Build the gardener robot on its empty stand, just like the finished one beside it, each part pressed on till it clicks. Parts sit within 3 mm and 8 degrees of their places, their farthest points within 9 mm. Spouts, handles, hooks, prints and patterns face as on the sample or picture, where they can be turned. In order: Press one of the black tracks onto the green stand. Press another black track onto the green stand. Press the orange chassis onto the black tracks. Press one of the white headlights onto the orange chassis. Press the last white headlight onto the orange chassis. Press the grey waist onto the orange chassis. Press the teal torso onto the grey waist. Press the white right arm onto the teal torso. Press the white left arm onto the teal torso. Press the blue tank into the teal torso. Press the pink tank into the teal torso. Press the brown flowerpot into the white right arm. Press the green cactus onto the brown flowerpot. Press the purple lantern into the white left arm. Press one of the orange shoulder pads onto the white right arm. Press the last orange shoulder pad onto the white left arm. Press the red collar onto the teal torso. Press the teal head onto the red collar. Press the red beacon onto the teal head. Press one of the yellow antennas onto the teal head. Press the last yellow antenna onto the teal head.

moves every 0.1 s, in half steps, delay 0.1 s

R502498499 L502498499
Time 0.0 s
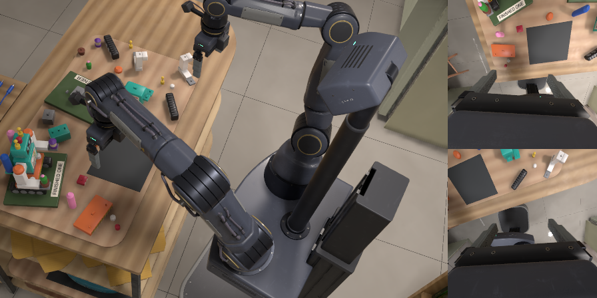C556 R525771498500600500550500586110e603717491 L466783426500600500550500586110e520719370

R502494499 L502494499
R502482499e498482501 L502480499e498482501
R502464499e500464500 L502464499e500464500
R502448499e500452500 L502448499e500452500
R503442498e498454501 L503444498e500454500
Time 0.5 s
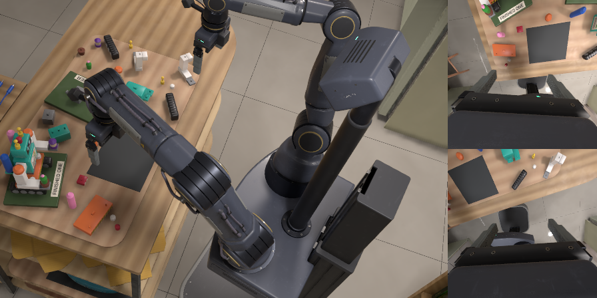C556 R525766498500600500550500586110e603713491 L466778426500600500550500587110e520715370

R502446499e498456501 L502444499e500454500
R502456499e498456501 L502454499e499456503
R502460499e500456500 L503460501e498456501
R502468499e500456500 L503470501e498458501
Re500474500 L502484499
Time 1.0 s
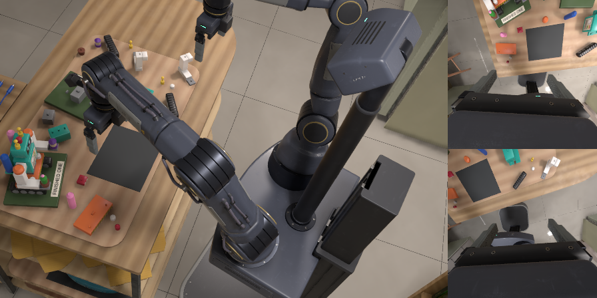C556 R525754498500600500550500586110e603702491 L466765426500600500550500586110e520704370

hold
hold
hold
R503496498
hold
B500499504
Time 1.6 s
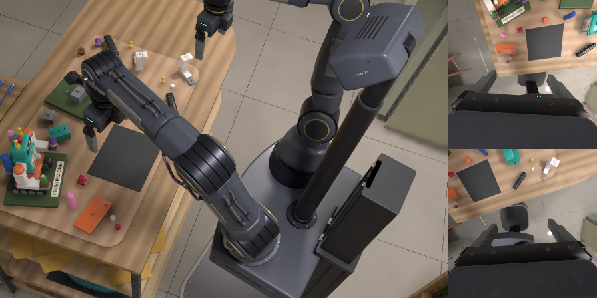C556 R525753498500600500550500586110e603698491 L466764426500600500550500586110e520700370

B499496512
B498492522
B497489530
B496487538
B496484546
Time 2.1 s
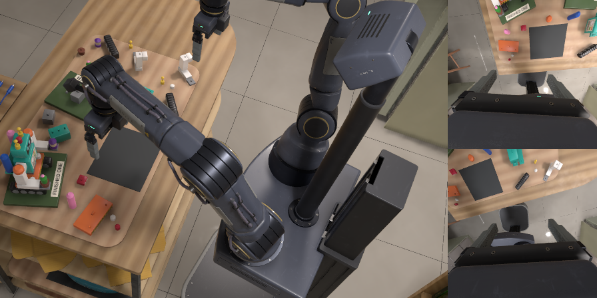C556 R522753496500600500545500589110e601698493 L467764421500600500545500589110e524700368

B495481555
B495478561
B494476568
B494474573
B494473577
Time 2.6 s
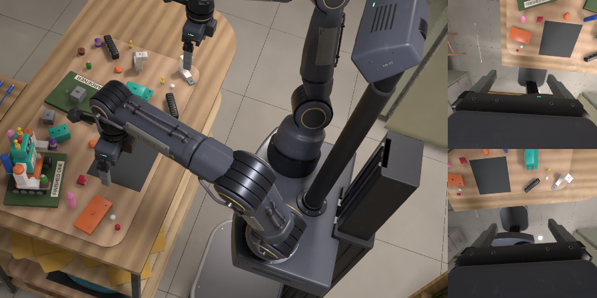C556 R513753487500600500524500597110e588698503 L475764401500600500524500597110e545700362

B494471582
B494470584
B494469587
B494470586
B493470586
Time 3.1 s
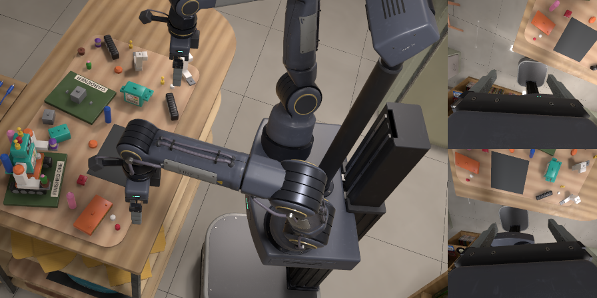C556 R504753473500600500498500600110e574698508 L490764381500600500498500600110e566700362

B493469588
B494470584
B494471582
B494473577
B494474574
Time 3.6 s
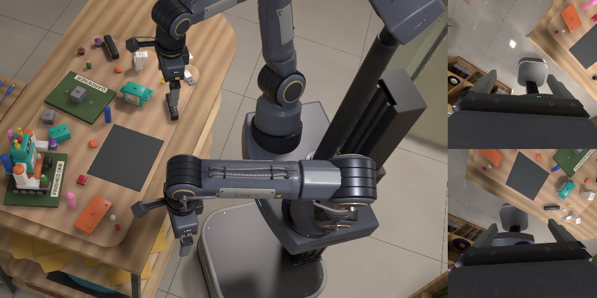C556 R498753456500600500468500595110e555698510 L513764364500600500468500595110e591700368

B495477567
B495479561
B495481555
B496484546
B497487538
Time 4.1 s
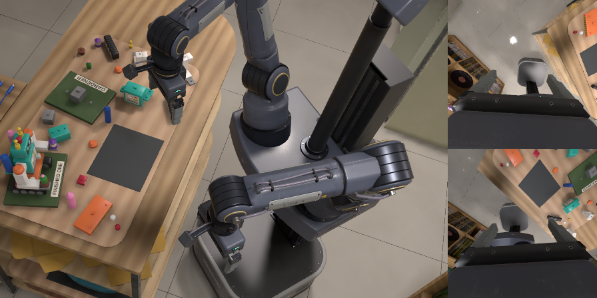C556 R498753442500600500447500585110e540698508 L534764356500600500447500585110e609700378

B497490529
B498492522
B499496512
hold
hold
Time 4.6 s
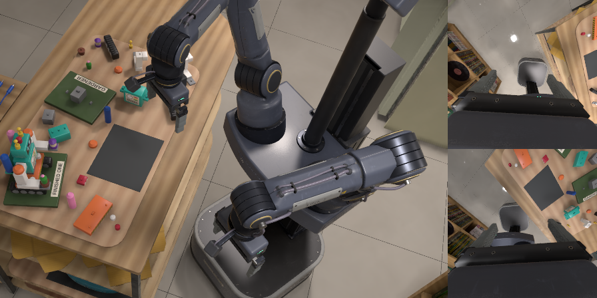C556 R499752436500600500439500579110e534698506 L543764354500600500439500579110e615700383

hold
hold
hold
E494500
E473499
E441497
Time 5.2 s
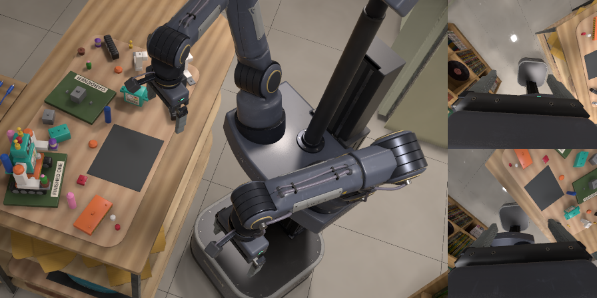C556 R499753436500600500439500579110e534698506 L543764354500600500439500579110e615700383

E405495
E377494
E361493
E360493
E375493
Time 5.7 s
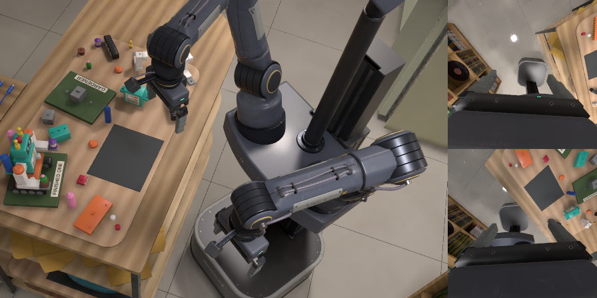C556 R499753436500600500439500579110e534698506 L543764354500600500439500579110e615700383

E404495
E442497
hold
hold
hold
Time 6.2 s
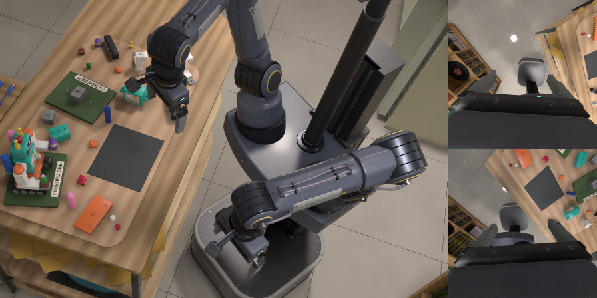C556 R499753436500600500439500579110e534698506 L543764354500600500439500579110e615700383

hold
hold
hold
R495508518500494500460
R487518538500488500460
R478530562500484500460
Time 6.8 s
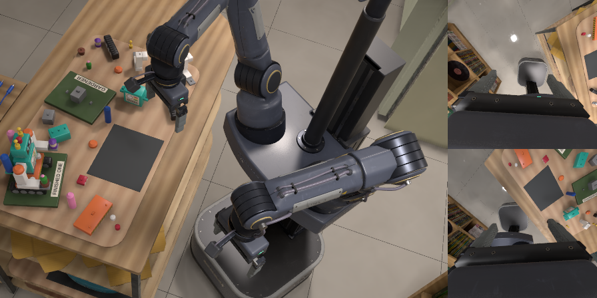C556 R497754439500600500436500576110e535698508 L543764354500600500439500579110e615700383

R472538576500480500500
R468546588500476500500
R466548591500474500500
R465550593500474500500
R464552596501474502460
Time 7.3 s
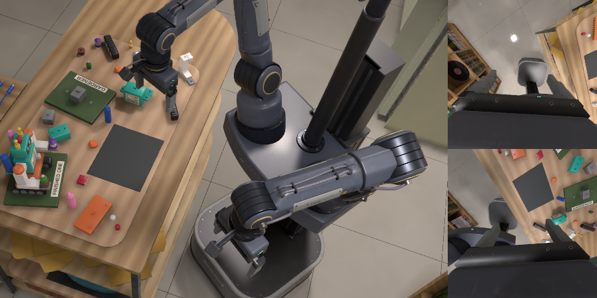C556 R490765458501600500423501563091e541698516 L543764354500600500439500579110e615700383

R464550596501474502460
R465548593500474500472
R464550596500474500500
R465550593501474502500
R464552596501474502500
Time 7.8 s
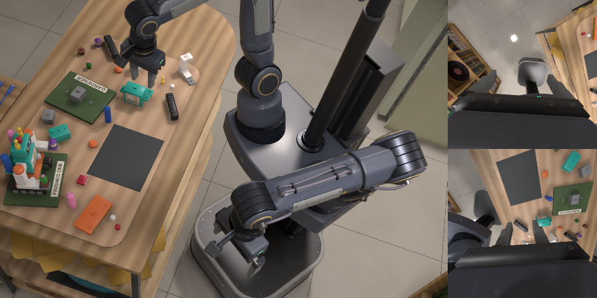C556 R479780485500600500409500542042e546698520 L543764354500600500439500579110e615700383

R465552593500474500500
R465552593500474500500
R463552594501474502500
R465550593501474502500
R465550593501474502500
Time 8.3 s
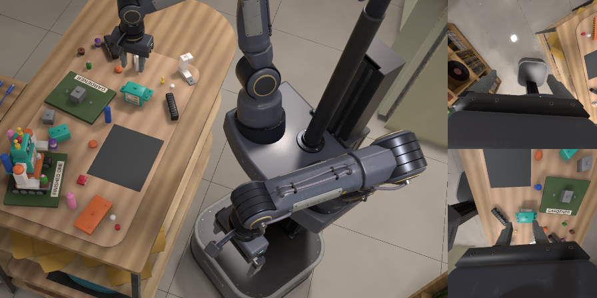C556 R470792506500600499403500523042e541698518 L543764354500600500439500579110e615700383

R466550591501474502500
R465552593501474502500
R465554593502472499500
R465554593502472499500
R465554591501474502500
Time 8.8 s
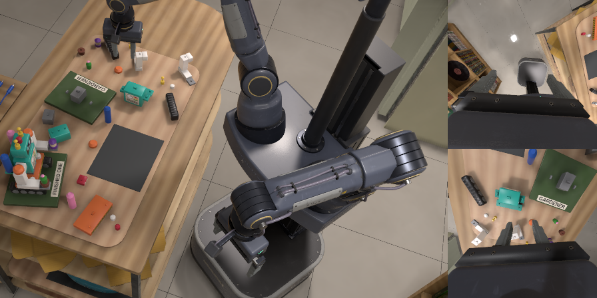C556 R461806530501600500400501499042e527704517 L543764354500600500439500579110e615700383

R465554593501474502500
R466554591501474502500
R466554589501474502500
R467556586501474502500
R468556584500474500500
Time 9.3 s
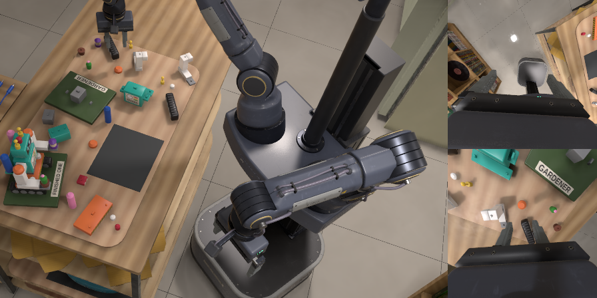C556 R452820554500600500403500477042e511716524 L543764354500600500439500579110e615700383

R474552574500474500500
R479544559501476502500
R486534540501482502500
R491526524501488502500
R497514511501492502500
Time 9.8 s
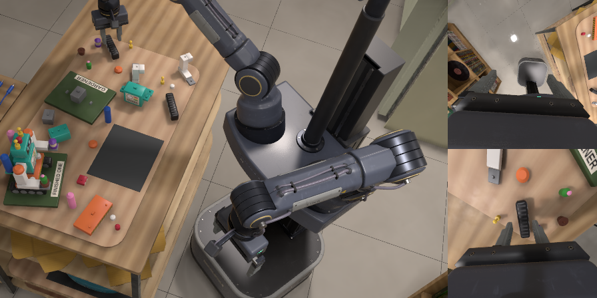C556 R445833570500600500409500458042e502733534 L543764354500600500439500579110e615700383

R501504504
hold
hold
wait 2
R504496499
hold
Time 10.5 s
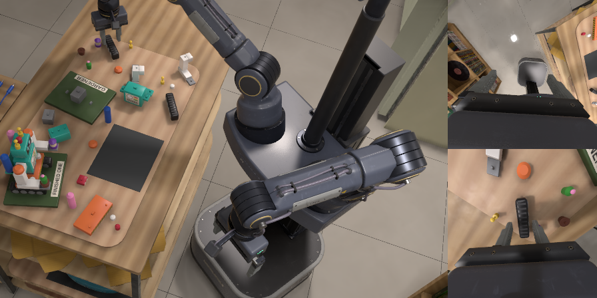C556 R445834570500600500410500456042e502734535 L543764354500600500439500579110e615700383

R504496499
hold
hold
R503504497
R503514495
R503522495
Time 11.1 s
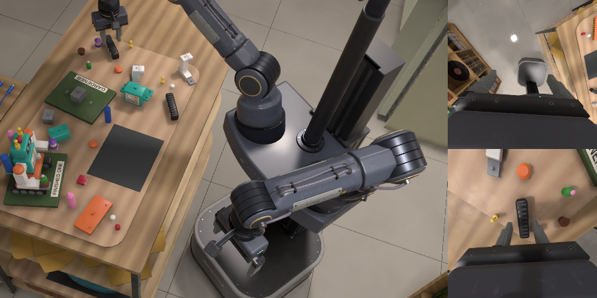C556 R445835570500600500410500456042e501734535 L543764354500600500439500579110e615700383

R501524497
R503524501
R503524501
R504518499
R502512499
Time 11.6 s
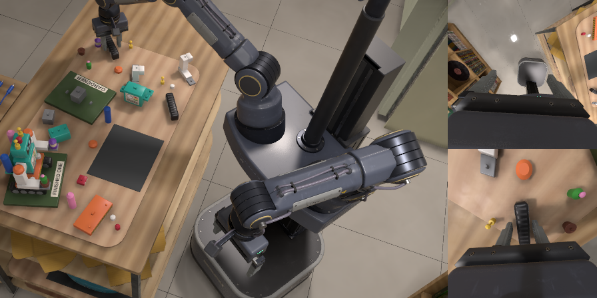C556 R445841569500600500410500456042e500737535 L543764354500600500439500579110e615700383

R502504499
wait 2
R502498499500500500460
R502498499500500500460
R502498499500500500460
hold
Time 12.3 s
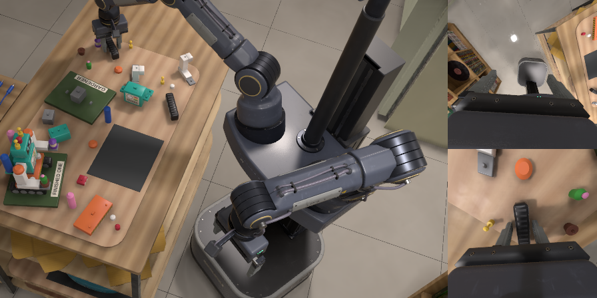C556 R445842569500600500410500456042e499738536 L543764354500600500439500579110e615700383

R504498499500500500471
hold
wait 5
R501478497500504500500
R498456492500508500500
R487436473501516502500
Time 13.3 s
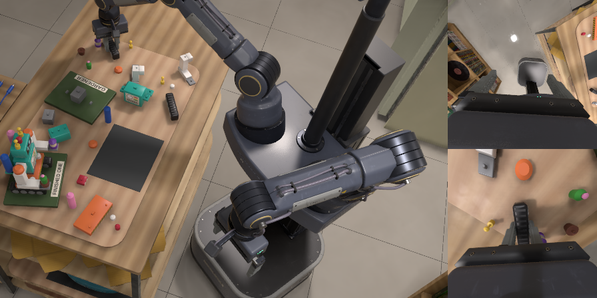C556 R445841569500600500410500457025e500737535 L543764354500600500439500579110e615700383

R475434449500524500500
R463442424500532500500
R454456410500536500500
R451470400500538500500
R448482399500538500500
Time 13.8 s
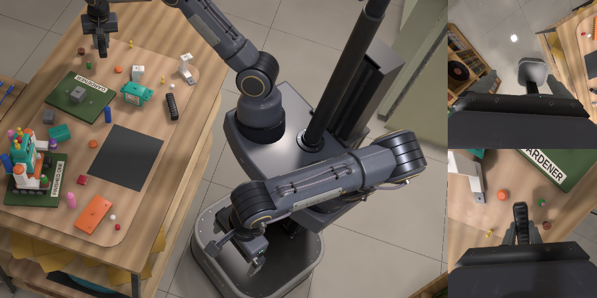C556 R438827555500600500402500478025e500730526 L543764354500600500439500579110e615700383

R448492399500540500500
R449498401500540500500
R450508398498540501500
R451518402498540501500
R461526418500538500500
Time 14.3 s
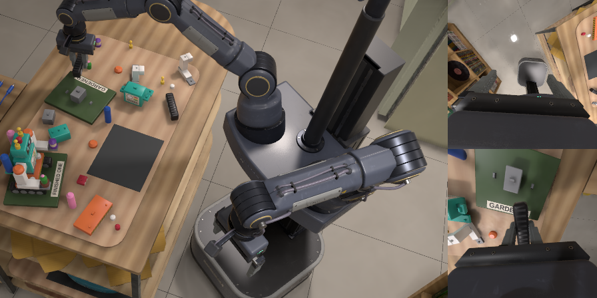C556 R424826529500600500401500513025e493733513 L543764354500600500439500579110e615700383

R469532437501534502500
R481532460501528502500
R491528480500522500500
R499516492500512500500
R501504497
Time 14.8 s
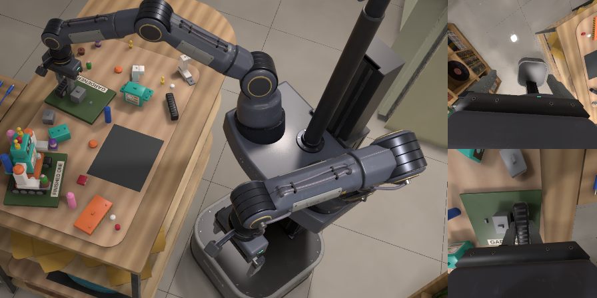C556 R416834515500600500408500540025e487742505 L543764354500600500439500579110e616700383

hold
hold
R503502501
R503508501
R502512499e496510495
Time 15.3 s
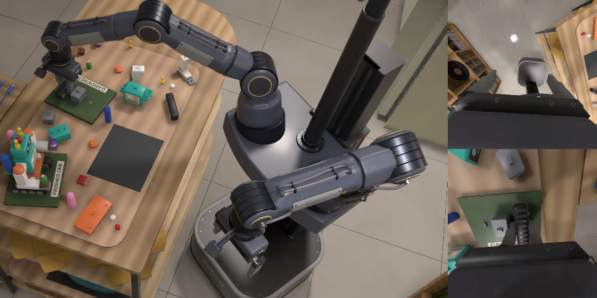C556 R416836515500600500409500541025e486743504 L543764354500600500439500579110e616700383

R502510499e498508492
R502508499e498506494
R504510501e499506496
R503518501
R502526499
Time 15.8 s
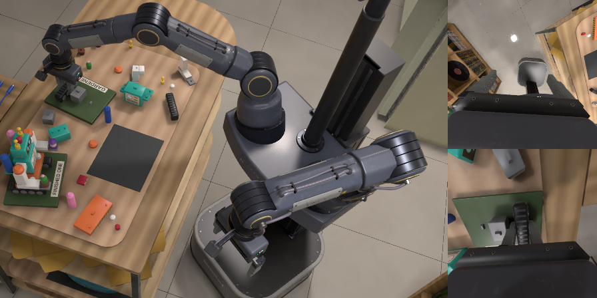C556 R416838515500600500409500541025e485745503 L543764354500600500439500579110e615700383

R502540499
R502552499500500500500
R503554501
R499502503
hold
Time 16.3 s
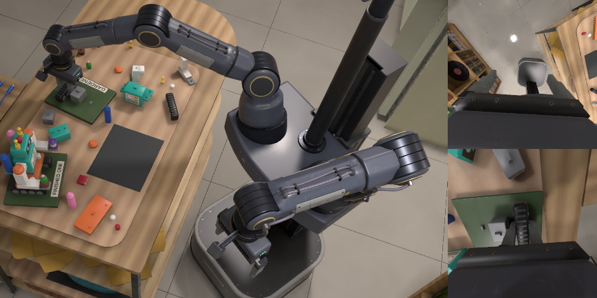C556 R416839515499600500409499541025e485746504 L544764354500600500439500579110e615700383

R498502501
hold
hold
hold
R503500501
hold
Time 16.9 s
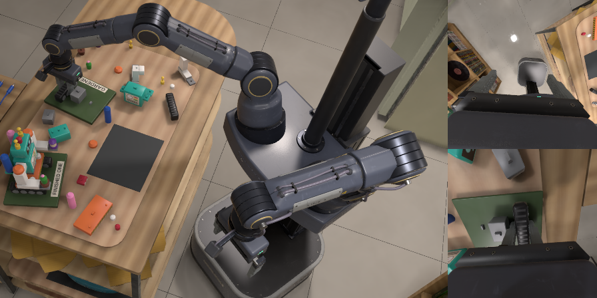C556 R416839515500600500409500541025e485745504 L543764354500600500439500579110e615700383

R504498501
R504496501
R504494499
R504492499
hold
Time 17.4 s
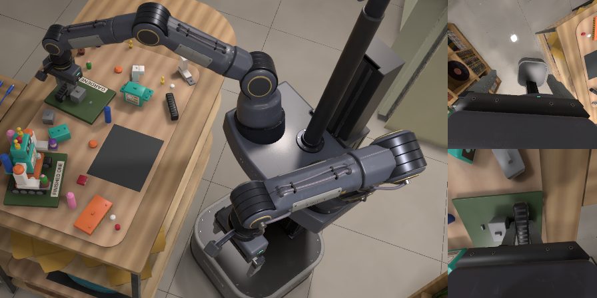C556 R416839515500600500409500541025e486745504 L542764354500600500439500579110e615700383

hold
R504496501
R504498501500500500510
R504498501500500500507
hold
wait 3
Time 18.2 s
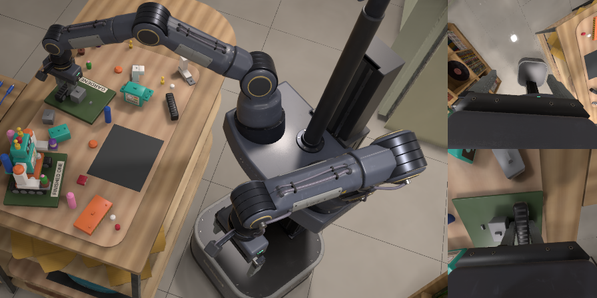C556 R416839515500600500409500541032e486744504 L543764354500600500439500579110e616700383

R502496499
R502478499
R506454498500500500510
R522434497500498500500
R545428496500494500500
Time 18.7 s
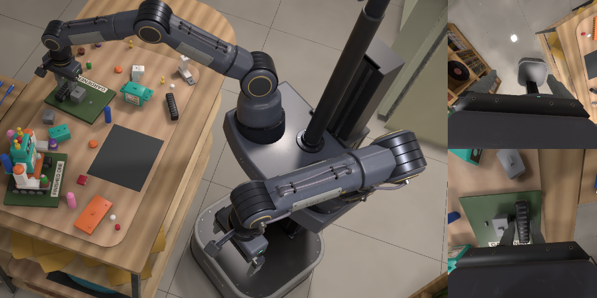C556 R417833515500600500409500541032e487742504 L543764354500600500439500579110e616700383

R577440496500488500500
R603458494500482500500
R620476493499478498500
R620486493500476500500
R624494493500474500500
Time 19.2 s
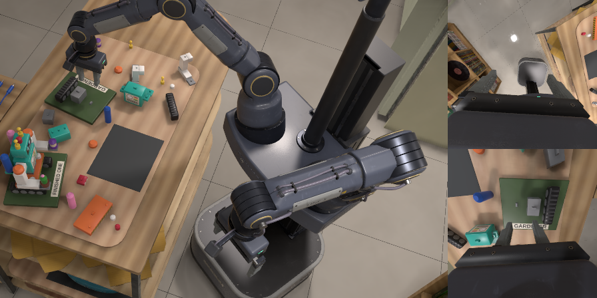C556 R439822513500600499404500528042e501720505 L543764354500600500439500579110e615700383

R624498493499472498500
R622502494501474497500
R621504492501474497500
R620508493499474498500
R621512492499474498500
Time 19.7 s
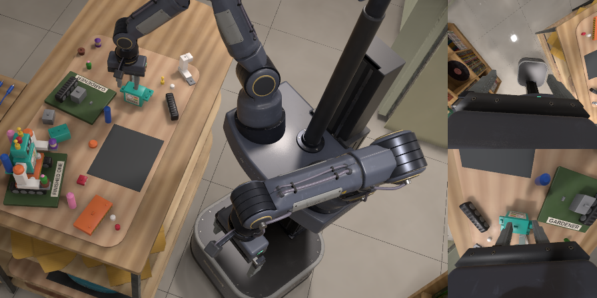C556 R470822511500600500400500505042e520706511 L543764354500600500439500579110e615700383

R616518494500474500500
R613524493500474500500
R601530494500474500500
R580532495499476498500
R556534497499480498500
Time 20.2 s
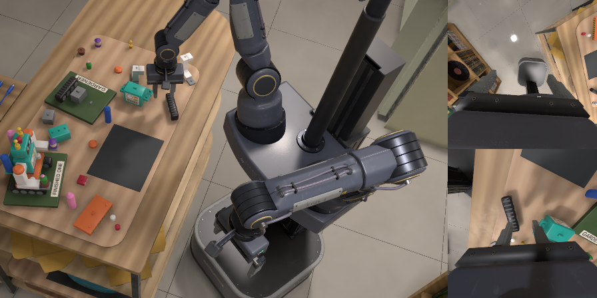C556 R497828509499600500402499482042e533701515 L543764354500600500439500579110e615700383

R531530498500486500500
R515518501
hold
hold
hold
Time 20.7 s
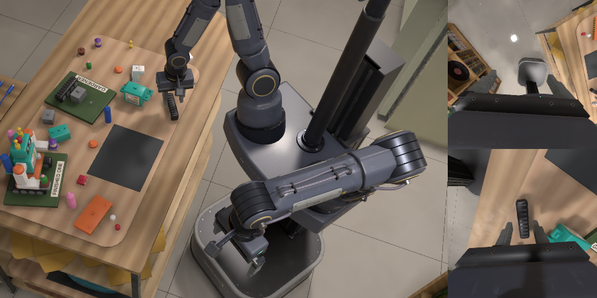C556 R503834509500600500404500473042e530702515 L543764354500600500439500579110e615700383

hold
hold
R500500500
hold
R501500502
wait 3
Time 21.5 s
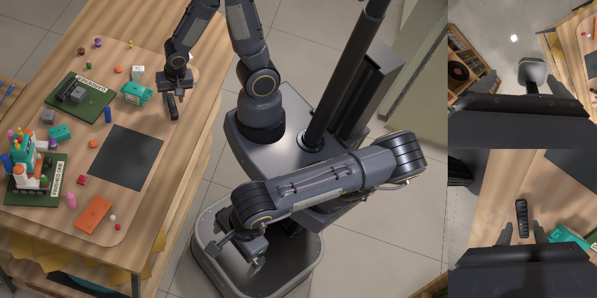C556 R503834509500600500404500474042e530702515 L543764354500600500439500579110e615700383

R502506499
R502516499
R502524499
R500526500
R502526499
R503524501
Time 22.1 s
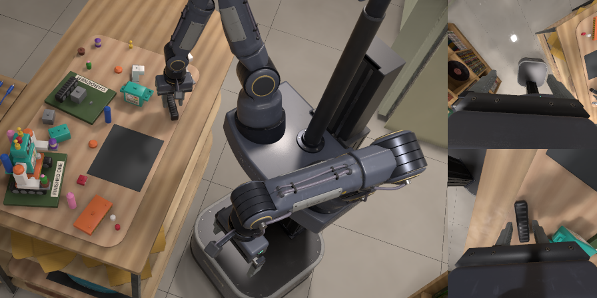C556 R502838509500600500404500474042e524704513 L543764354500600500439500579110e615700383

R503520501
R500512500500500500500
R502506499
hold
hold
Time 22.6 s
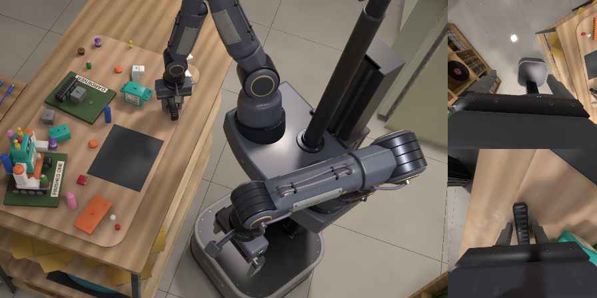C556 R502843509500600500404500474042e518707512 L543764354500600500439500579110e615700383

R502498499500500500460
R502498499500500500460
R503498501500500500460
hold
R503500501500500500468
hold
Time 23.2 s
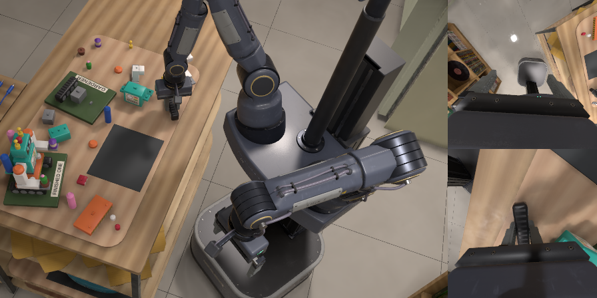C556 R502843509500600500404500474025e518707512 L543764354500600500439500579110e615700383

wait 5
R500478500
R496454499500504500500
R479430499500512500500e571462506
R460420498500518500500
R431420495500522500500
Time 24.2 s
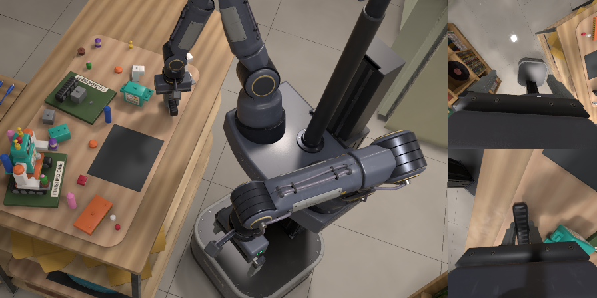C556 R501835509500600500403500477025e527703513 L543764354500600500439500579110e615700383

R412432495500524500500
R397448494500526500500
R393464495500526500500
R389476494500528500500
R387486495501528502500
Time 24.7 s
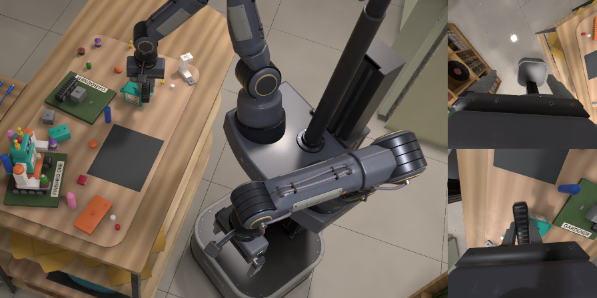C556 R478819508501600500400501498025e529702512 L543764354500600500439500579110e615700383

R384500493501526502500
R386514493501526502500
R393530495501526502500
R404544496501526502500
R425556497499526503500
